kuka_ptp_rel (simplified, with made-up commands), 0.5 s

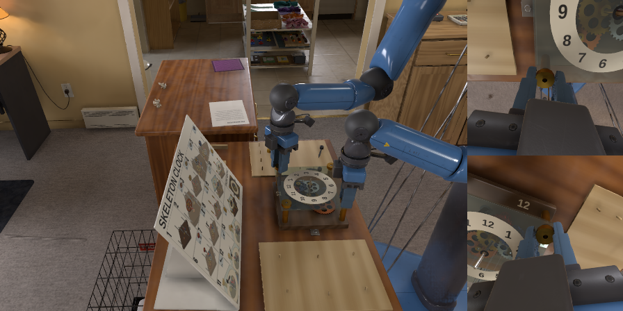R joints -24 18 84 0 -102 -8, 505 -29 96, 0 0 -100, 52 -85 0, 24. L joints -18 -11 118 0 -108 8, 349 128 97, 0 0 -100, -18 -98 0, 25. Torso joints 759. Base. Camera 644 834 752, 0 -81 -58, -100 2 -2

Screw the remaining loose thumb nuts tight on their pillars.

R: PTP_REL {A1 -0.08, A2 -0.04, A3 0.03, A4 -0.16, A5 0.07, A6 62.51}
R: GRIP(1.4)
L: PTP_REL {A1 -0.03, A2 0.07, A3 -0.09, A4 -0.09, A5 -0.09, A6 -62.69}
L: GRIP(0.2)
